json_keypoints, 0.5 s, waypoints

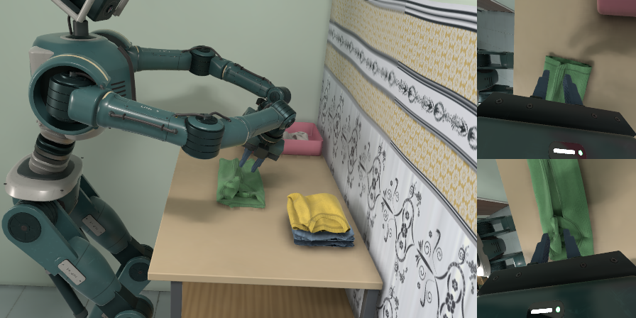R 485 5 92, -33 39 -86, 93 -4 -38, 28. L 484 220 74, -49 16 -86, 87 -4 -50, 28. Base. Camera 340 -1353 646, 8 93 -37, 100 -6 6
{"right": {"points": [525.1, -41.6, 195.5, 463.4, 6.4, 101.4, 507.5, 4.5, 83.5]}, "left": {"points": [542.6, 200.6, 177.1, 505.0, 219.4, 62.2, 463.4, 221.4, 86.1]}, "base": [0.0, 0.0, 0.000]}

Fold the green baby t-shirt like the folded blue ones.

{"right": {"points": [525.1, -42.0, 195.3, 463.3, 6.1, 101.2, 507.4, 4.1, 83.3]}, "left": {"points": [544.0, 230.9, 177.2, 506.4, 249.7, 62.2, 464.8, 251.8, 86.2]}, "base": [-1.2, -27.0, 0.000]}
